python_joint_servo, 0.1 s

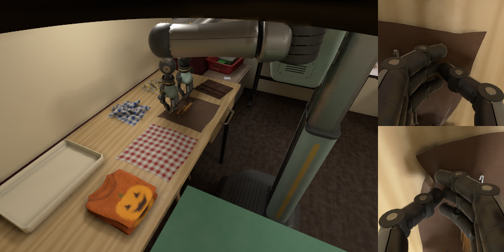R joints 85 16 -110 81 -69 -2 -22, 545 -77 823, 0 -1 -100, -100 3 0, 0, tips 0 -6 144, 23 3 146, 0 8 148, -23 3 146. L joints 86 16 -111 81 -67 -1 -26, 551 81 824, 1 0 -100, 100 -3 1, 0, tips 0 6 143, 23 -3 146, 0 -8 148, -23 -3 146. Torso joints 765. Base. Camera 92 842 1446, 32 -70 -64, -91 -42 1
right.servo_j([1.488, 0.274, -1.923, 1.421, -1.197, -0.037, -0.382])
right.gripper.move(0.000)
right.move_thumb(0.000, -0.006, 0.144)
right.move_index(0.023, 0.003, 0.146)
right.move_middle(0.000, 0.008, 0.148)
right.move_ring(-0.023, 0.003, 0.146)
left.servo_j([1.504, 0.285, -1.944, 1.419, -1.165, -0.017, -0.456])
left.gripper.move(0.000)
left.move_thumb(0.000, 0.006, 0.143)
left.move_index(0.023, -0.003, 0.146)
left.move_middle(0.000, -0.008, 0.148)
left.move_ring(-0.023, -0.003, 0.146)
torso.move(0.765)
base.move(0.000, 0.000, 0.000)

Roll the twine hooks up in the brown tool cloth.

right.servo_j([1.488, 0.278, -1.925, 1.417, -1.194, -0.035, -0.390])
right.gripper.move(0.006)
right.move_thumb(0.000, -0.015, 0.144)
right.move_index(0.023, 0.012, 0.146)
right.move_middle(0.000, 0.013, 0.147)
right.move_ring(-0.023, 0.012, 0.146)
left.servo_j([1.503, 0.287, -1.946, 1.411, -1.163, -0.014, -0.466])
left.gripper.move(0.008)
left.move_thumb(0.000, 0.016, 0.144)
left.move_index(0.023, -0.013, 0.147)
left.move_middle(0.000, -0.014, 0.148)
left.move_ring(-0.023, -0.013, 0.147)
